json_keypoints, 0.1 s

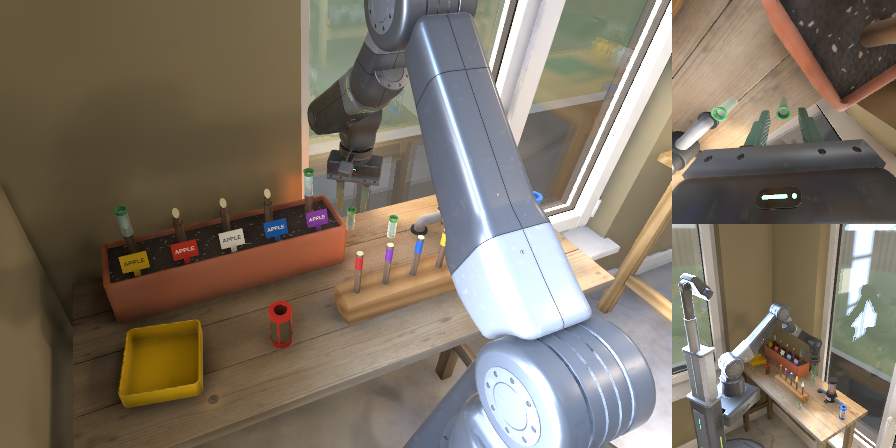R 579 -309 68, 0 0 -100, 85 53 0, 40. Base. Camera 64 338 684, 51 -59 -63, -73 -68 4
{"arm": {"points": [579.0, -309.3, 188.4, 553.8, -325.1, 68.3, 604.7, -293.0, 68.5]}, "base": [0.0, 0.0, 0.000]}

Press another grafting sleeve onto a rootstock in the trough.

{"arm": {"points": [578.7, -309.9, 172.4, 556.7, -323.5, 52.3, 600.9, -295.6, 52.4]}, "base": [-0.2, 0.0, 0.000]}
